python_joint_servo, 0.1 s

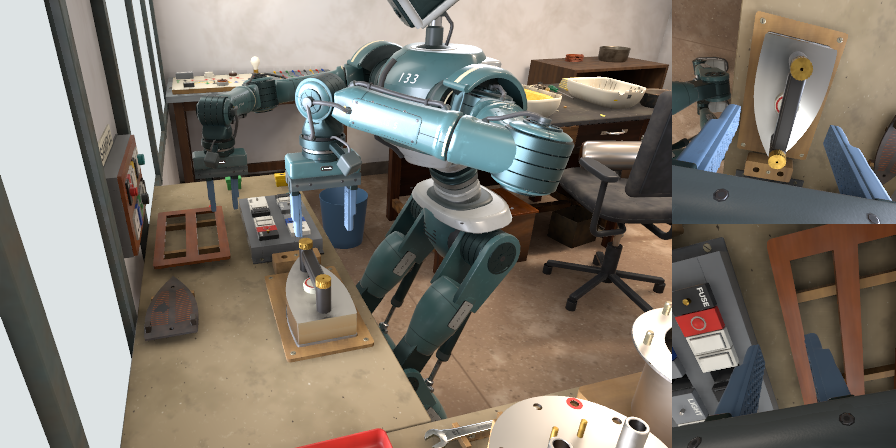R joints 82 18 -80 82 -99 95 -22, 508 -53 105, 2 0 -100, 99 -10 2, 37. L joints 100 66 -87 114 99 -100 -48, 399 297 195, 0 0 -100, 99 -11 0, 75. Torso joints 348. Base. Camera 649 979 560, -33 -83 -45, -93 37 0
right.servo_j([1.434, 0.322, -1.404, 1.428, -1.733, 1.666, -0.385])
right.gripper.move(0.037)
left.servo_j([1.745, 1.159, -1.511, 1.996, 1.723, -1.743, -0.832])
left.gripper.move(0.075)
torso.move(0.348)
base.move(0.000, 0.000, 0.000)

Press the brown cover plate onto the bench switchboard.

right.servo_j([1.447, 0.327, -1.406, 1.258, -1.739, 1.642, -0.557])
